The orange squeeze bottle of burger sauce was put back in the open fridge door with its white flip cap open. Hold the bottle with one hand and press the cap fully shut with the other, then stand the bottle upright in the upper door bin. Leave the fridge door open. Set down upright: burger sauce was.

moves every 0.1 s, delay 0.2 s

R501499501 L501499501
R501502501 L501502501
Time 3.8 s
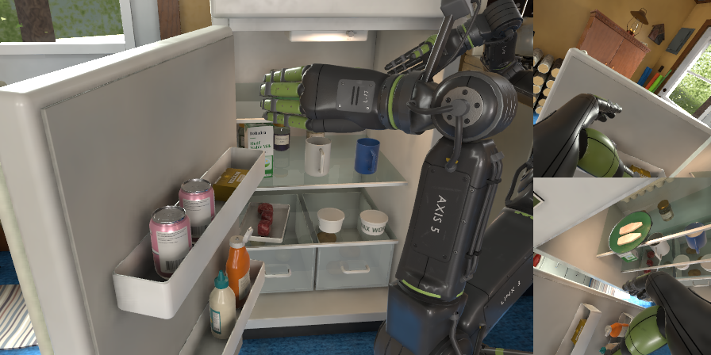C525 R576547505413536466482542589096t515488623i521606624m504606625r487607622l472604602e659564548 L514536394480529594598516515096t515512623i521394624m504394625r487393622l472396602e545601344

R501509501e500510500 L501508501e500510500
R500518501e500518500 L501517501e500518500
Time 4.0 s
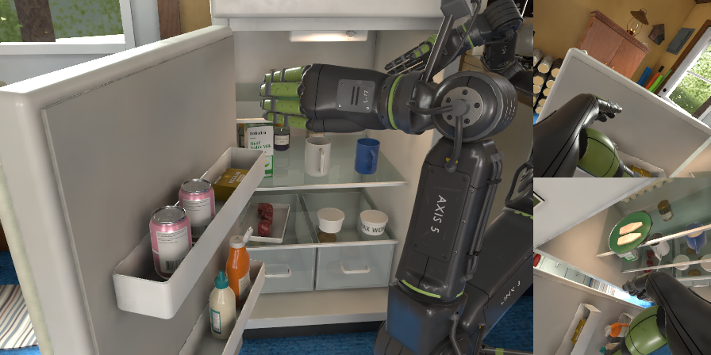C525 R576547505413536466482542589096t515488623i521606624m504606625r487607622l472604602e659565548 L514537394480529594598516515096t515512623i521394624m504394625r487393622l472396602e545602344

R500523501e500523500 L501523501e500524501
R501524501e501524500 L500524500e501525502
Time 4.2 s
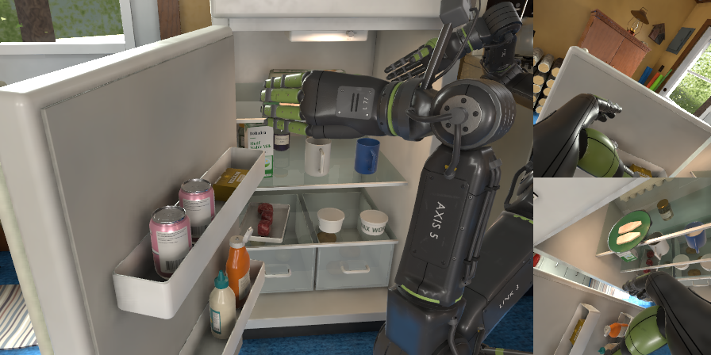C525 R576552505413536466482542589096t515488623i521606624m504606625r487607622l472604602e659569548 L514541394480529594598516515096t515512623i521394624m504394625r487393622l472396602e545606344

R501522500e501522500 L500521501e501523501
R501518500e500518500 L501517501e500518499
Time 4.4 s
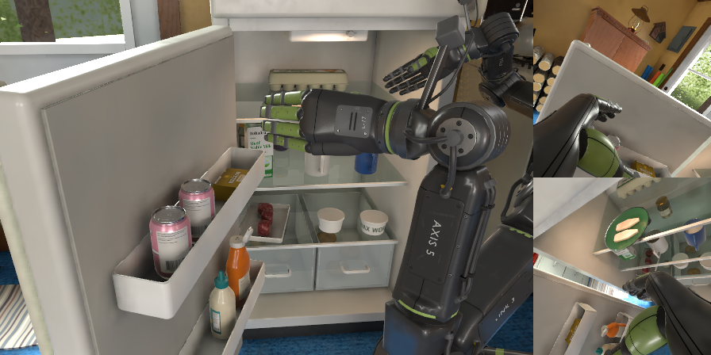C525 R576557505413536466482542589096t515488623i521606624m504606625r487607622l472604602e660574548 L514546394481529594598516515096t515512623i521394624m504394625r487393622l472396602e545612345

R501511501e498514499 L501511501e498511496
hold
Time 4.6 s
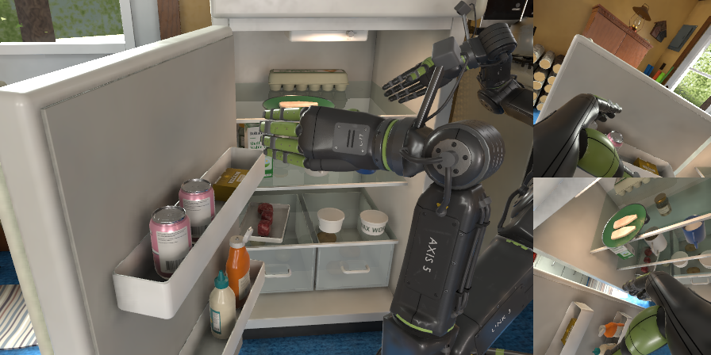C525 R576561505413535466482542589096t515488623i521606624m504606625r487607622l472604602e660578548 L514550394480529594598516515096t515512623i521394624m504394625r487393622l472396602e545616345

hold
hold
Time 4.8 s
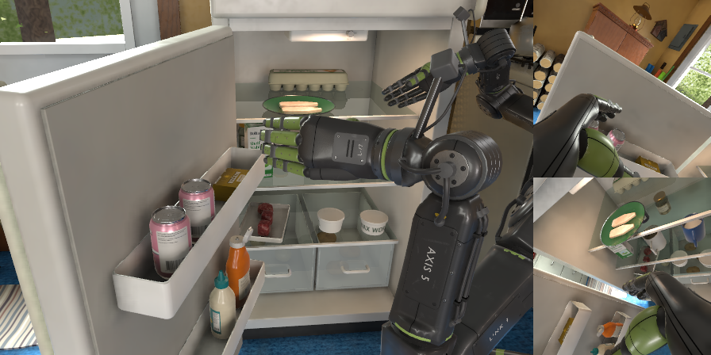C525 R576562505413536466482542589096t515488623i521606624m504606625r487607622l472604602e659580548 L514552394480529594598516515096t515512623i521394624m504394625r487393622l472396602e545617344

hold
hold
